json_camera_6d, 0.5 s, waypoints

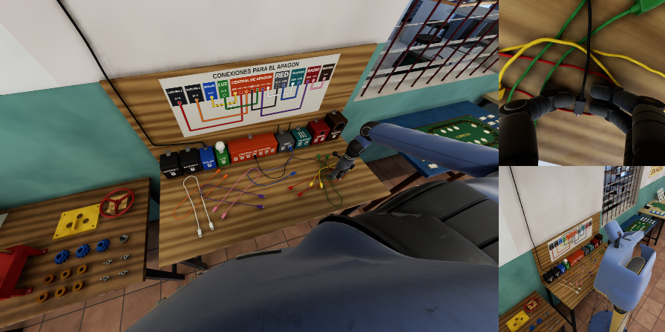R 542 60 1041, 2 60 80, 83 -45 32, 24, tips 0 -24 158, 15 22 159, -15 22 160. Base. Head -20 54. Camera 884, -1 -58 -81
{"arm": {"position": [0.542, 0.060, 1.041], "rotation": [-0.555, -0.659, 0.507, 0.832, -0.451, 0.324], "gripper": 0.024, "thumb": [0.000, -0.024, 0.158], "index": [0.015, 0.022, 0.159], "middle": [-0.015, 0.022, 0.160]}, "base": [0.000, 0.000, 0.000], "head": [-0.349, 0.944]}

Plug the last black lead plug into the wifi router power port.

{"arm": {"position": [0.542, 0.062, 1.042], "rotation": [-0.556, -0.658, 0.508, 0.831, -0.449, 0.327], "gripper": 0.010, "thumb": [0.000, -0.018, 0.159], "index": [0.015, 0.015, 0.160], "middle": [-0.015, 0.014, 0.161]}, "base": [0.000, 0.000, 0.000], "head": [-0.341, 0.938]}
